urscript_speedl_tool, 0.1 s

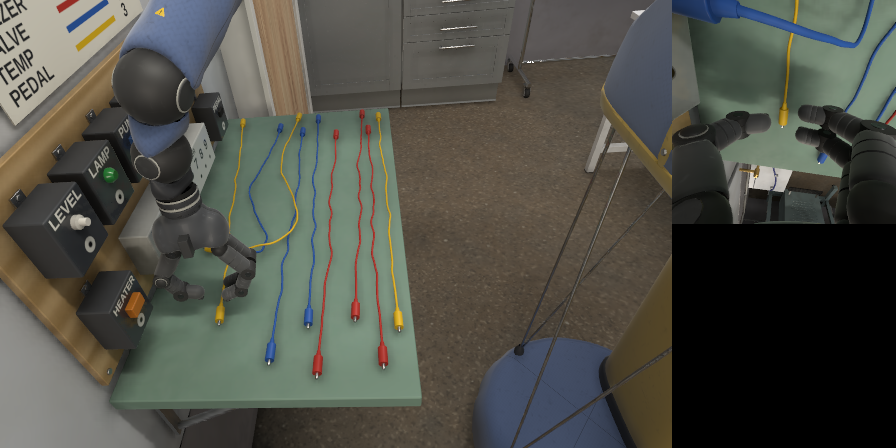R -258 566 463, 1 99 -11, 99 0 13, 30, tips 0 -27 159, 15 25 160, -15 26 160. Base. Camera 1410, -6 67 74, 100 9 0

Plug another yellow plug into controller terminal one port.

speedl(in_tool([0.008, 0.010, 0.072, 0.00, -0.01, 0.08]), a=5)
rq_move(214)
set_thumb([0.000, 0.039, 0.000])
set_index([0.000, -0.040, 0.003])
set_middle([0.000, -0.036, 0.001])
set_base([0.000, 0.000, 0.00])
